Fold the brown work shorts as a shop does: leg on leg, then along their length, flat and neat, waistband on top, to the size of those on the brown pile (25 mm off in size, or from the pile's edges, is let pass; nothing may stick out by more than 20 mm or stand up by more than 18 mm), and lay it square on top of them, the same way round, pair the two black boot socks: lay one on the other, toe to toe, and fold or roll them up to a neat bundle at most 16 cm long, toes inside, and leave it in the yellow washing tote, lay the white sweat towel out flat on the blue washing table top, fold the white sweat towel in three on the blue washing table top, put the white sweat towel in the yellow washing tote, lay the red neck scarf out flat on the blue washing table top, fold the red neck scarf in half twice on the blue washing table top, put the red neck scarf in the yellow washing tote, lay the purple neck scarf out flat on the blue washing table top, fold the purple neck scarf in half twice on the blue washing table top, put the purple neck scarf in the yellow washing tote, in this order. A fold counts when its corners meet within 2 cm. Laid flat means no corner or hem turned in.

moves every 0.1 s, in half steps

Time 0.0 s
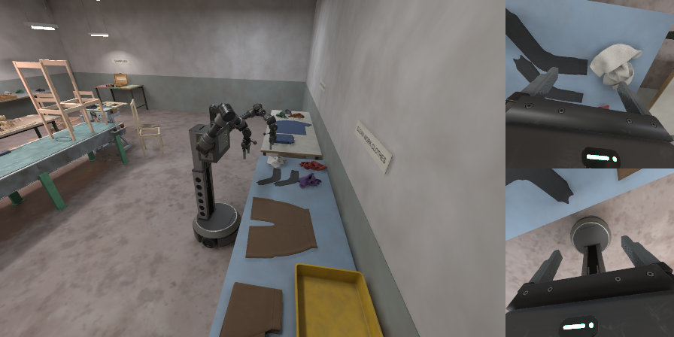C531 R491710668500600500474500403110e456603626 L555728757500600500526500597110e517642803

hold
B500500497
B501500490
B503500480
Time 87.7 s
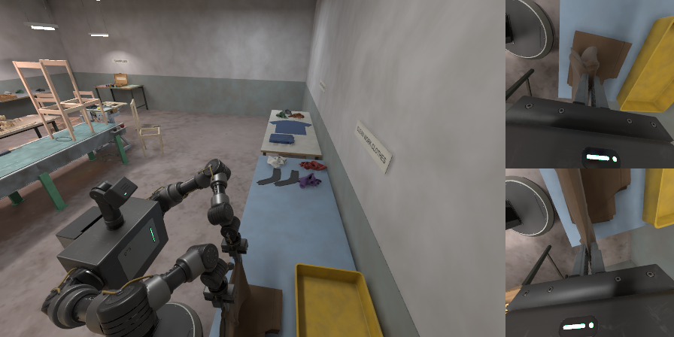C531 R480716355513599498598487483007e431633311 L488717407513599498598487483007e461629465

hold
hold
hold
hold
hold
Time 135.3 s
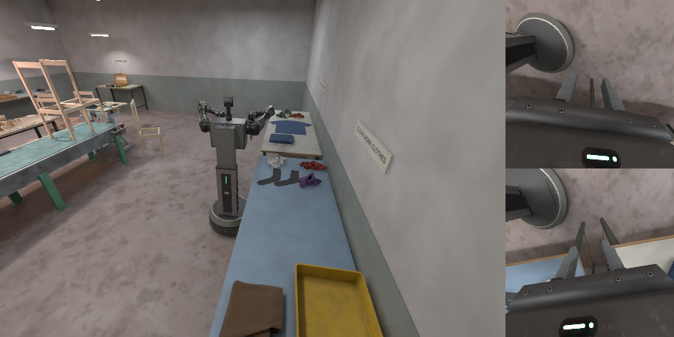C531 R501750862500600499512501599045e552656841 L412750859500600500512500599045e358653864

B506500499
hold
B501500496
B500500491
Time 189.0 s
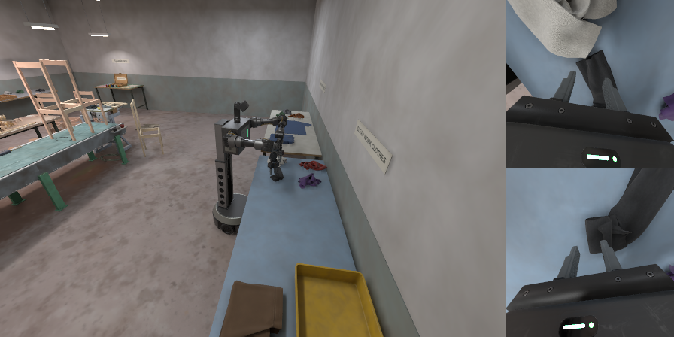C531 R556775698501600501583499555039e535676650 L573767753499600500582500443050e584672807

R471496480503500495507
R469502481503500495500
R468504479504500497506
R473502482502500498500
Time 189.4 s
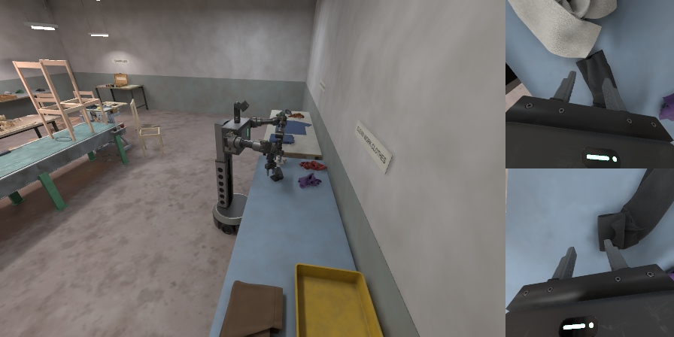C531 R550775694504600503583495555053e531676642 L573767753499600500582500443050e584672807

R477502483502500498500
R482502489502500498500
R484504490502500498503
R489502494
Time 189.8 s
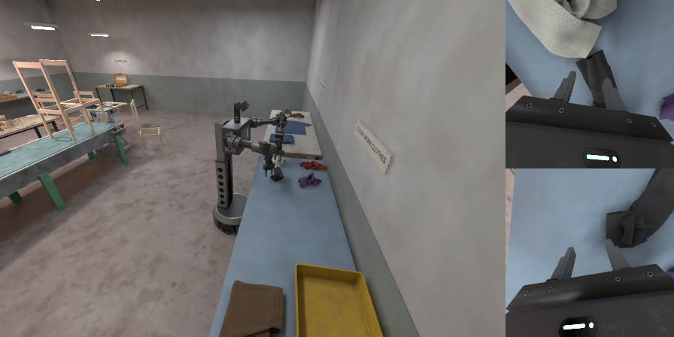C531 R546776692506600504583493555056e528677638 L573767753499600500582500443050e584672807

R493502495
hold
hold
hold
R502500502
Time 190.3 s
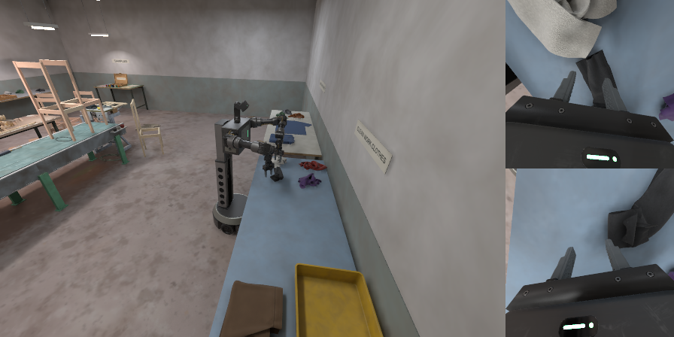C531 R546776691506600504583493555056e527678637 L573767753499600500582500443050e584672807

R505500503500500498495
R509500507502500498500
R514500510502500498493
R518500513
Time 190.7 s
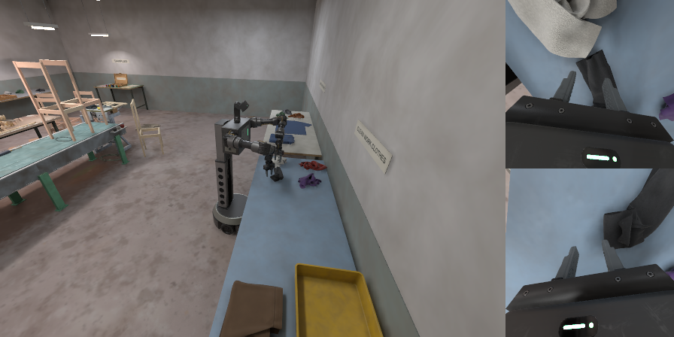C531 R548776693507600505583491555044e528678638 L573767753500600500582500443050e584672807

R523502517502500498489
R529504520
R534508523503502495481
R536512525505502493500
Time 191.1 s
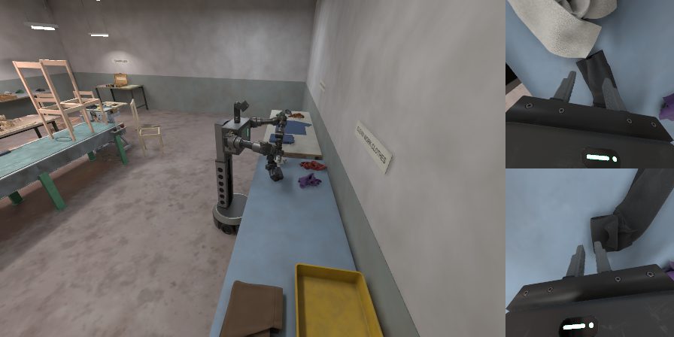C531 R554777697509599506583489554014e530679641 L573767753500600500582500443050e584672807

R534518523505502493487
R525528516503500493500
R511536508503500495495
R502536502
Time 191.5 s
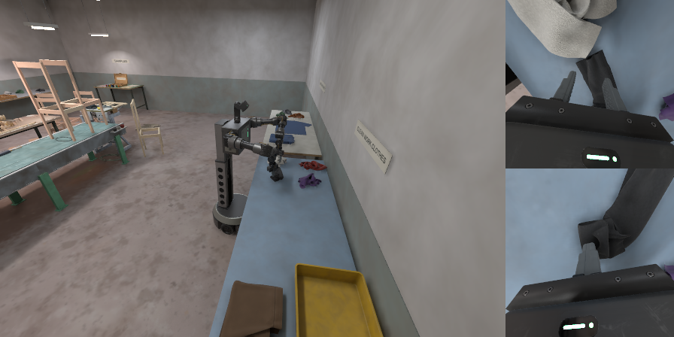C531 R558783700513599509583484554000e532685643 L573767753499600500582500443050e584672807

R500532500
R500524500
R498520500
R500512500
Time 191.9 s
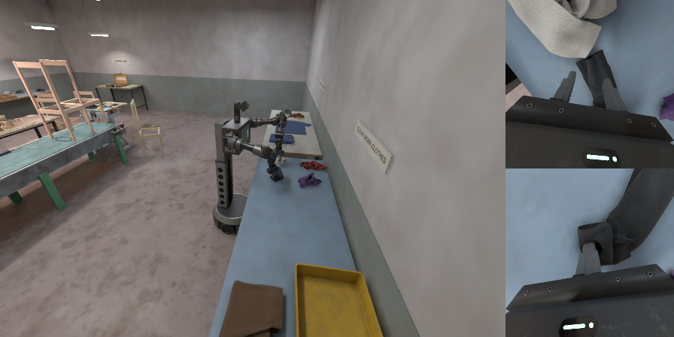C531 R558788700513599509583484554000e532689643 L573767753500600500582500443050e584672807

R500508500
hold
hold
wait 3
R500502500
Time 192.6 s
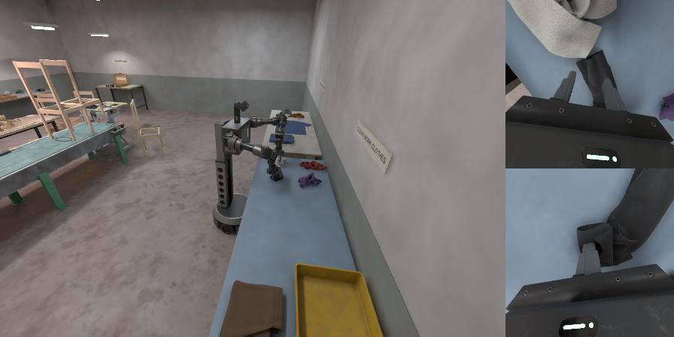C531 R558789700513599509583484554000e532690643 L573767753499600500582500443050e584672807

hold
R500504500
hold
R500504500
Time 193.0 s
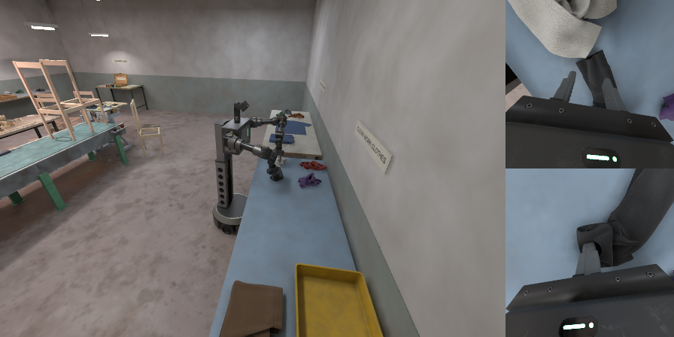C531 R558790700513599509583484554000e532691643 L573767753500600500582500443050e584672807

hold
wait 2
R500500500500500500510
R502500502500500500509
R507500505500500500516
